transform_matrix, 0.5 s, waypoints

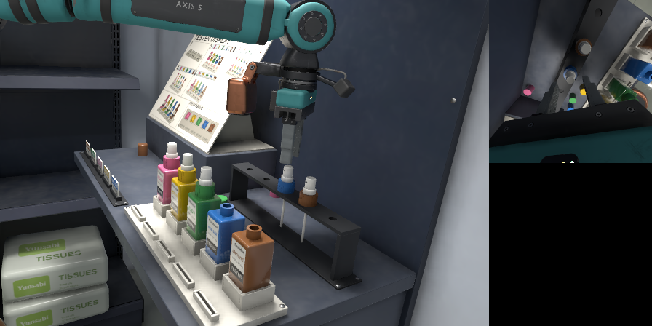R 856 -35 967, 0 0 -100, -50 -87 0, 46. Camera 650 -708 1165, 17 94 -31, 99 -15 9
matrix: 0.867 -0.499 0.003 0.856 -0.499 -0.867 -0.003 -0.035 0.004 0.001 -1.000 0.967; gripper: 0.046

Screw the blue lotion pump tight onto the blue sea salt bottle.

matrix: 0.866 -0.500 0.003 0.856 -0.500 -0.866 -0.003 -0.034 0.004 0.001 -1.000 0.908
